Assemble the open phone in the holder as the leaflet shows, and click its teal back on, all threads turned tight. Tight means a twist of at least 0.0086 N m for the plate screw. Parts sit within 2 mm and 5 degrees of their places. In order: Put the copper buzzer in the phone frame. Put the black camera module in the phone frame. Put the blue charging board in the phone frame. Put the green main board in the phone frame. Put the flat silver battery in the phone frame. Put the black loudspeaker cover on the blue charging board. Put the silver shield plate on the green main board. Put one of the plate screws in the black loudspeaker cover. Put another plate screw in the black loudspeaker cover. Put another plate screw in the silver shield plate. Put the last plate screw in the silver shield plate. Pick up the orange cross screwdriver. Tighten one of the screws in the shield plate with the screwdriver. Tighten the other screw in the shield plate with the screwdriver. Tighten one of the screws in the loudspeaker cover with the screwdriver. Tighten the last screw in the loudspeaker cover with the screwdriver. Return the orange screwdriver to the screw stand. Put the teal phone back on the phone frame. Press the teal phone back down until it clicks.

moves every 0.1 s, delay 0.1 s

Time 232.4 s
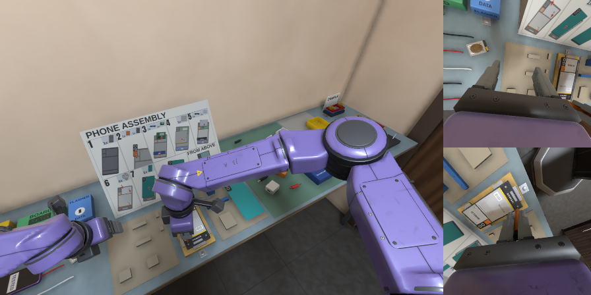C542 R479644315500600500525500403011e560564315 L426640311491587548589485544069e380549234

R499500501500432500500
R499500501500431500500
R499500501500431500500
R499500501500435500500
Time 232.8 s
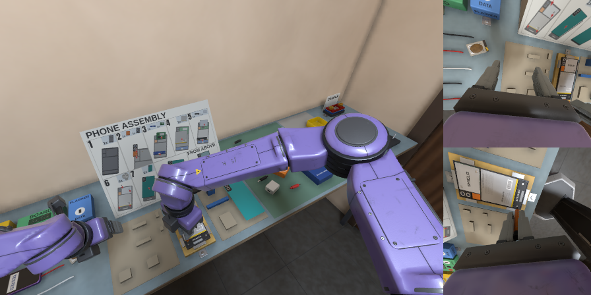C542 R479644315500600500585500448011e559562314 L426640311491587548589485544069e380549234

R499502501500453500500
R499503500500478500500
R500503500500512500500
R501502500500540500500
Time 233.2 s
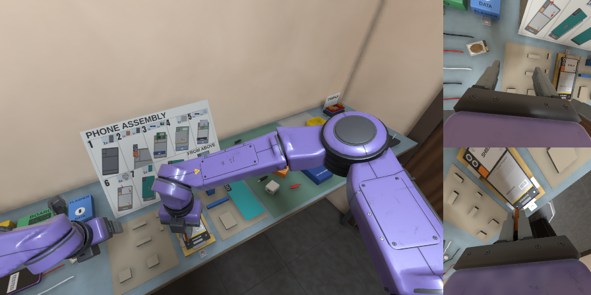C542 R479644315500600500599500490011e558561314 L426640312491587548589485544069e380549234

R502502499500558500500
R502502499500566500500
R502502499500569500500
R501502499500570500500
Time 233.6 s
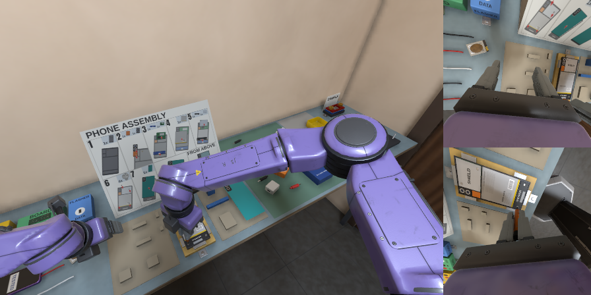C542 R479644315500600500577500437011e559563315 L425640312491587548589485544069e380549234

R501502499500570500500e502504501
R501502499500567500500
R501502499500548500500
R500502499500527500500
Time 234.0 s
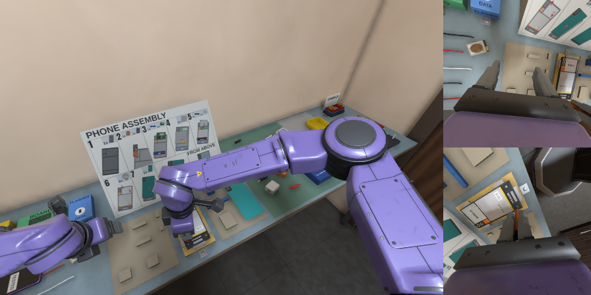C542 R479644315500600500512500401011e559564315 L425640312491587548589485544069e380549234

R500502500
hold
R500502500499502500500
hold
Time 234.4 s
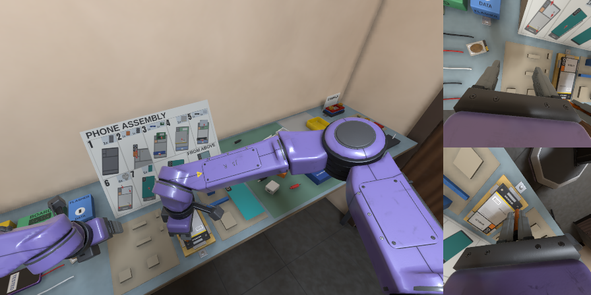C542 R479644315500600500498500400011e559565315 L425640312491587548589485544069e380549234

hold
R500502500500495500500
R501501500500491500500
R502496501500491500500
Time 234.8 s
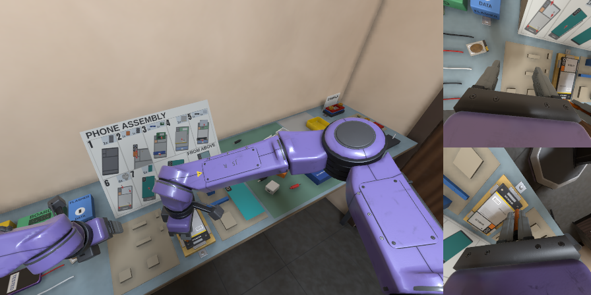C542 R479644315500600500500500400011e559565315 L425640312491587548589485544069e380549234

R503491501500493500500
R504489503500489500500
R506492503500480500500
R506496503500469500500
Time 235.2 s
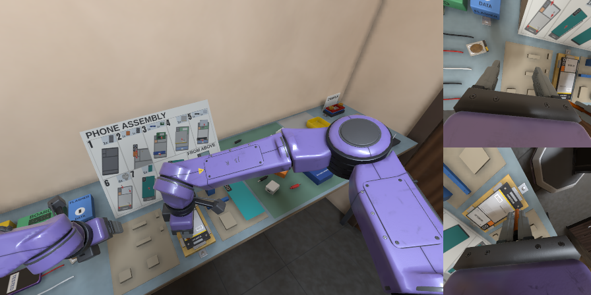C542 R480642315500600500511500401011e561563315 L426640311491587548589485544069e380549234

R506498504500460500500
R506498504500454500500
R505499503500450500500
R505499502500449500500
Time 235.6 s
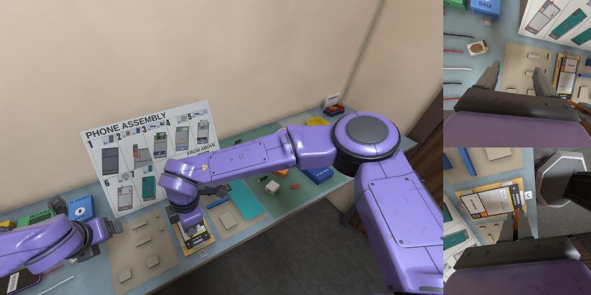C542 R482641316500600500554500416011e562562314 L426640311491587548589485544069e380549234

R505499503500449500500
R505499503500449500500
R504499503500449500500
R504499502501449500500
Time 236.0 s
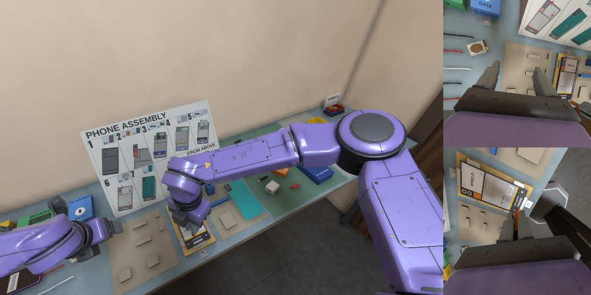C542 R484641317500600500591500459011e563560314 L426640312491587548589485544069e380549234

R504499502501448500500
R504500502501448500500
R504500503500448500500
R505500503500449500500
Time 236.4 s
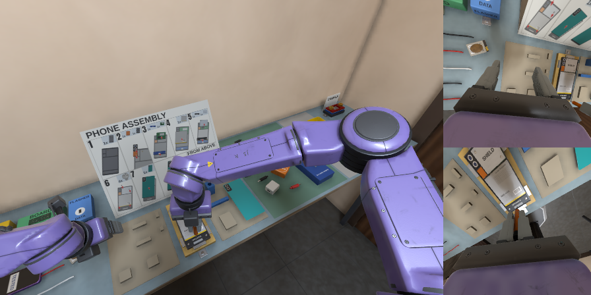C542 R485641318500600500598500517011e564558314 L426640312491587548589485544069e380549234

R505499503500449500500
R505499502500449500500
R505499503500449500500
R505500503500450500500
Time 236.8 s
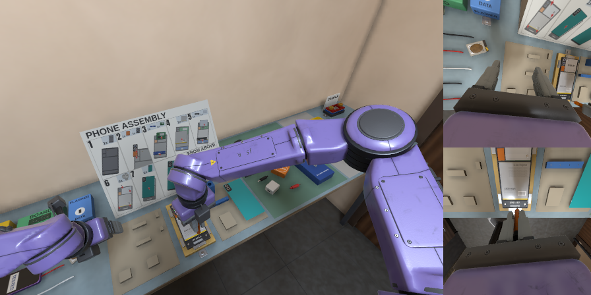C542 R486641319500600500572500569011e565557313 L425640311491587548589485544069e380549234

R505500504500452500500
R506500503500458500500
R507500504500467500500
R508503504500479500500
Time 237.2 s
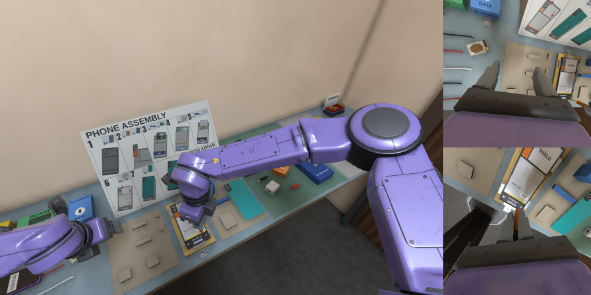C542 R488641320500600500528500596011e567556313 L426640311491587548589485544069e380549234

R508505505
R506505503
R503503502
hold
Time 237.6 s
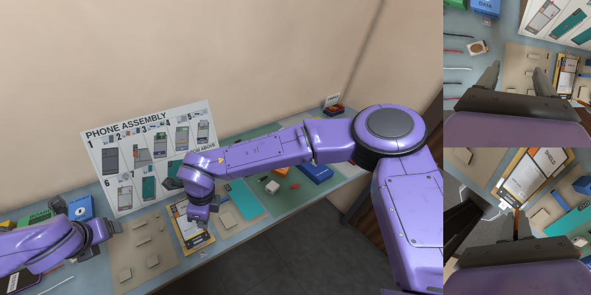C542 R491642321500600500515500599011e568557313 L425640311491587548589485544069e380549234

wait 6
R500504500
R501508500500503500500
R501508501500521500500
R501505501500542500500
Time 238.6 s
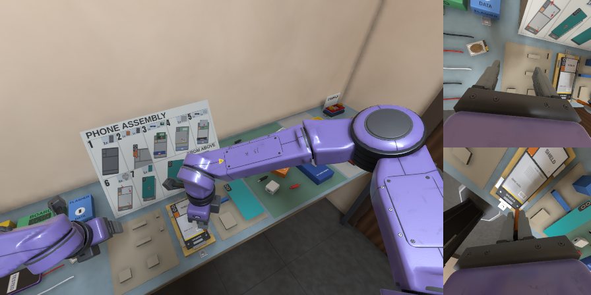C542 R491643322500600500516500599011e568557313 L426640312491587548589485544069e380549234

R501503502500558500500
R501503502500566500500
R502503502500568500500
R502503501500569499500
